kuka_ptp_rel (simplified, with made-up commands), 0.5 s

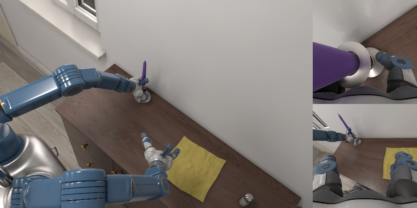R joints 37 18 2 120 76 47 -26, 480 -282 291, 68 59 -45, 44 -81 -39, 115, tips 0 -72 116, 15 70 117, -15 70 117. L joints -22 79 -36 69 117 8 -31, 725 83 67, 68 -7 -73, -33 -92 -22, 42, tips 0 34 116, 15 -30 117, -15 -33 118. Torso joints 270. Camera 85 -583 1286, 43 38 -82, 74 -67 8

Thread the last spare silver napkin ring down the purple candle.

R: PTP_REL {A1 0.04, A2 -0.02, A3 -0.02, A4 0.02, A5 -0.01, A6 0.06, A7 -0.02}
L: PTP_REL {A1 -4.33, A2 0.59, A3 -5.95, A4 4.78, A5 6.88, A6 4.48, A7 -1.77}
L: GRIP(64.1)
L: SET_thumb({thumb_x 0.0, thumb_y 10.1, thumb_z 0.1})
L: SET_index({index_x 0.0, index_y -10.1, index_z 0.3})
L: SET_middle({middle_x 0.0, middle_y -9.0, middle_z -0.8})
